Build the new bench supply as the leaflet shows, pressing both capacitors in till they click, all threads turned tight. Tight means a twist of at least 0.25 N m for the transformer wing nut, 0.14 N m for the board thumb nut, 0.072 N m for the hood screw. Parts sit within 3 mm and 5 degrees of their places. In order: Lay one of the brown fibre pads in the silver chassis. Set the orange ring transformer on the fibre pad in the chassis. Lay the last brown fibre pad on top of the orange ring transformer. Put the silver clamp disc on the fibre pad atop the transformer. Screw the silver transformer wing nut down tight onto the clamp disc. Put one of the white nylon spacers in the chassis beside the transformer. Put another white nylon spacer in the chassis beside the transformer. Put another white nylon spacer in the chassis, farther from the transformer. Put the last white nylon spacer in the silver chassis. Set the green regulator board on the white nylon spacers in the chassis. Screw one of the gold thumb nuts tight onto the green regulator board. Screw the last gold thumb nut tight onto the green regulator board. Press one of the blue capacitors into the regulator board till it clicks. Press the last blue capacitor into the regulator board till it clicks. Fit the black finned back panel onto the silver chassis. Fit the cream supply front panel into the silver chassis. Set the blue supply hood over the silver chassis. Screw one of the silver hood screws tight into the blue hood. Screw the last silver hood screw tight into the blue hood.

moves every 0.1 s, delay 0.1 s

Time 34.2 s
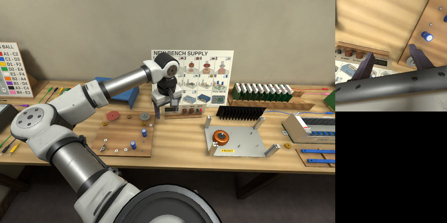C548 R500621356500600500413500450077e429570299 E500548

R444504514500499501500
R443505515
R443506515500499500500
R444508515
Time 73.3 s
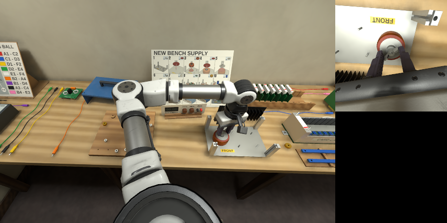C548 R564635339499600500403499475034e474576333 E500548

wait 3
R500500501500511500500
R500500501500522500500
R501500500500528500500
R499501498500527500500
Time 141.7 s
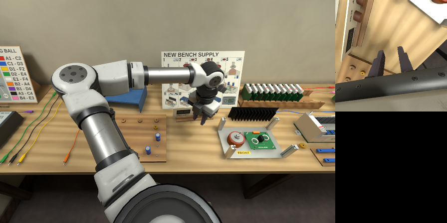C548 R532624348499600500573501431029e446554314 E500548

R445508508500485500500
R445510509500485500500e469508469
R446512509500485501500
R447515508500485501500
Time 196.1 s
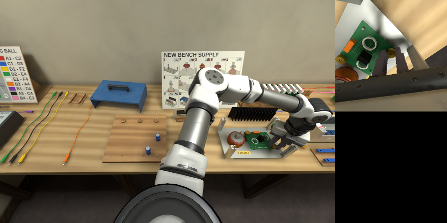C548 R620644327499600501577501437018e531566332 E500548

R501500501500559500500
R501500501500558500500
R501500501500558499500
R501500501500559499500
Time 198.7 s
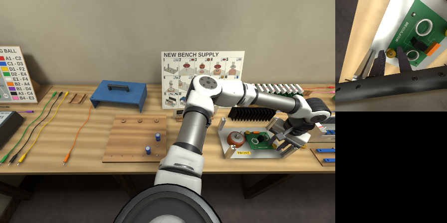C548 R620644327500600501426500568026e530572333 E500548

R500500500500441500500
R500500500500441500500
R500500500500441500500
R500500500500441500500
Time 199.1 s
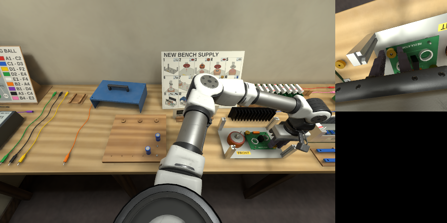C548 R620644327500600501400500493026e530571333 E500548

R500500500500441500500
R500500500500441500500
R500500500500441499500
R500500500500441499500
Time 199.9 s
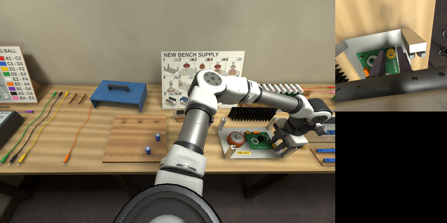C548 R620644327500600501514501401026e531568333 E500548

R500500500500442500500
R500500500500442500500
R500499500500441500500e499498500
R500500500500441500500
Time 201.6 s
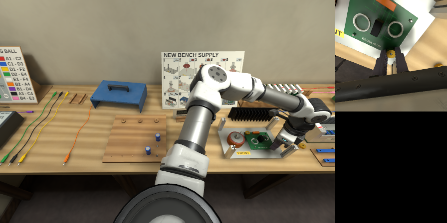C548 R620645327500600501574500567018e532563332 E500548

R501500500500504500500
R501500500500523500500
R500500500500544500500
R500500500500557500500
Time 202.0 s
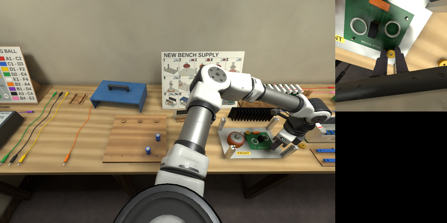C548 R620645327499600501590500543017e532564332 E500548

R500500500500560500500
R501500500500559500500
R501500501500559500500
R501500501500560500500
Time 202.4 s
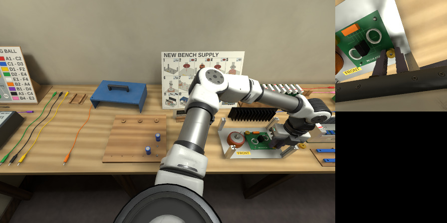C548 R620645327499600501593501463017e531566332 E500548

R501500501500560500500
R501500501500559500500
R501500501500559500500
R501500501500560500500
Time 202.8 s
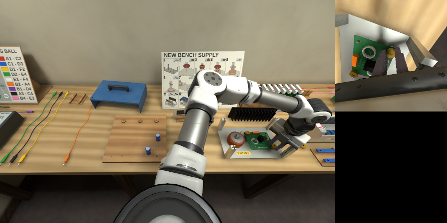C548 R620645327499600501545501411017e531568333 E500548

R501500501500560500500
R501500501500560500500
R501500500500559500500
R501500500500559500500
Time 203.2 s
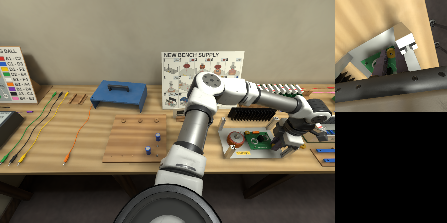C548 R620645327499600501464501407017e531569333 E500548

R501500500500560500500
R501500500500560500500
R501500500500560500500
R501500500500559500500
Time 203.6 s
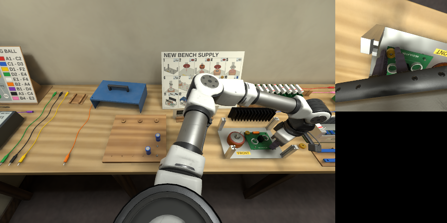C548 R620645327500600502407501463017e530571333 E500548

R501500500500559500500
R501500500500560500500
R501500500500556500500
R501500500500537500500
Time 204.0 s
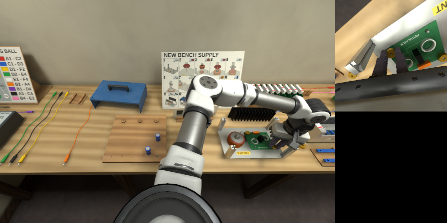C548 R620645327500600501410500543017e530572333 E500548

R501500500500516500500
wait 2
R500500500500501500510
R500500500500501500508
hold
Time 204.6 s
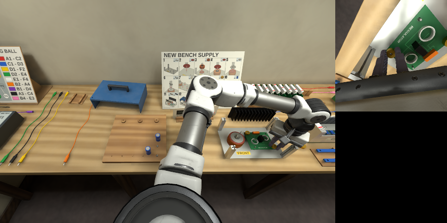C548 R620645327500600501422499562018e530573333 E500548

hold
hold
hold
hold
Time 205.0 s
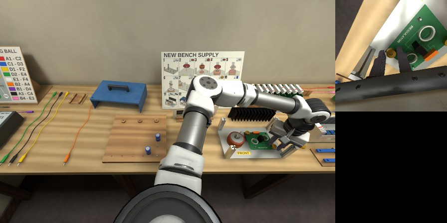C548 R620645327500600501422499563026e530572333 E500548

hold
R500492500
R499483500500499500500
R492474501500492500500
R482472502500485500500
R469474503500481500500
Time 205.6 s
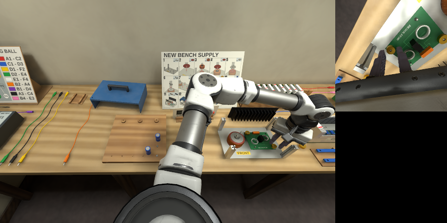C548 R618638327500600501418500557026e526567334 E500548

R460479503500480500506
R454484504499480500500
R452488504499481500500
R451491504499481500500
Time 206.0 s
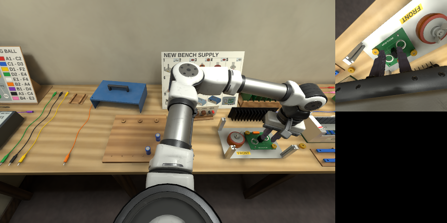C548 R604630329500600501407500536026e513563336 E500548

R451493504500480501500
R451494504500480501500
R451495504500481501500
R451496504500481500500
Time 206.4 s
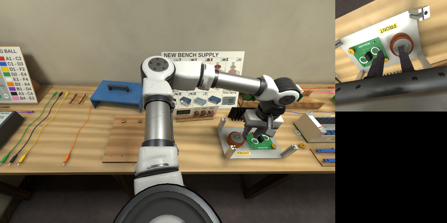C548 R584627330500600501400500509032e494558335 E500548

R451497504500480500500
R450498504499480500500
R450498505499480500500
R451498505500481501500
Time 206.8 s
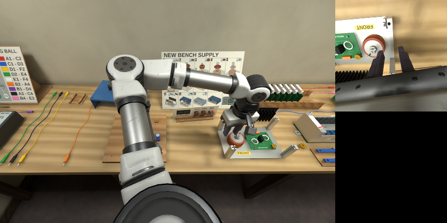C548 R564626332500600501402500481032e474556330 E500548

R451499504500481501500
R451500504500481501500
R450501504500480500500
R450501504500480500500
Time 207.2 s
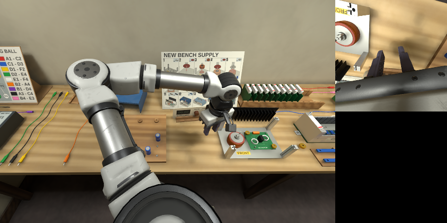C548 R544625334500600501410500456032e455554320 E500548

R451501504499480500500
R451502505499481500500
R451503504500481501500
R450504504500481501500
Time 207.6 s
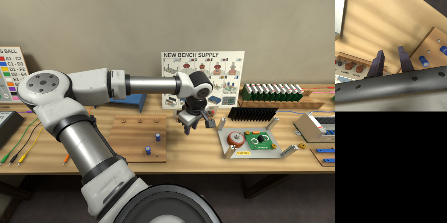C548 R524626336500600500426500433032e439553307 E500548

R451504504500480500500
R452506504500480500500
R454507504500480501500
R462509504500481501500
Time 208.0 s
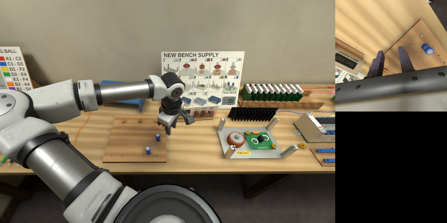C548 R504627338500600500447500415032e427553291 E500548

R472511503500482500500
R486511501500488500500
R495509501
R500505500
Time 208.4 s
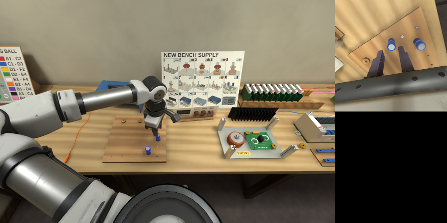C548 R492632339500600500469500405032e423554283 E500548

hold
hold
hold
R500506500
R500512500
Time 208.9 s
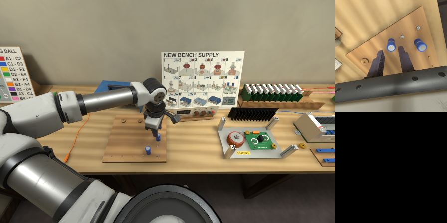C548 R492633339499600500469500405032e423555283 E500548

R500520500
R500525500
R500524500
R500519500
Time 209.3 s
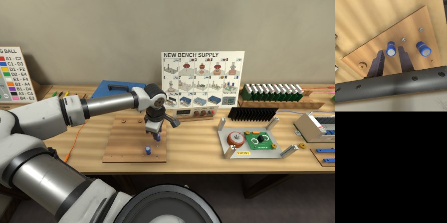C548 R492640339499600500469500405032e423558285 E500548

R500510500
hold
hold
R500500500500500500468
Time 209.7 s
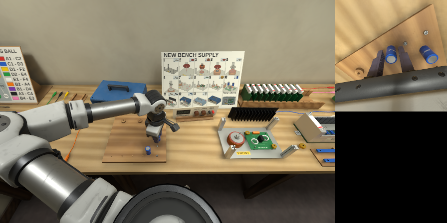C548 R492645339499600500469500405032e423561286 E500548

hold
hold
hold
hold
hold
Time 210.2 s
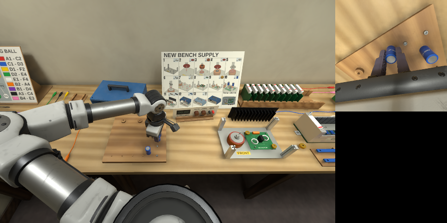C548 R492645339499600500469500405021e423561286 E500548

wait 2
R500495500
R503490500500499500500
R515486499500496500500
R530486499500494500500
R544486499500492500500
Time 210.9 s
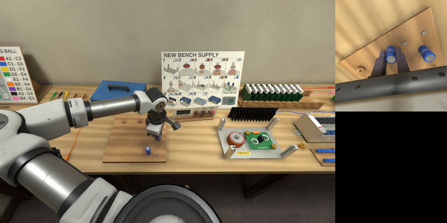C548 R496641339499600500472500404021e425558290 E500548

R551486498500491500500
R554485498500491500500
R555485498500491500500
R555486498500491499500
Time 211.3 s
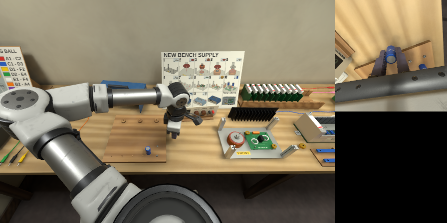C548 R513636338499600500483500402021e433556301 E500548

R555487498500491499500
R555487498500491499500
R555487498500491500500
R555488498500492500500
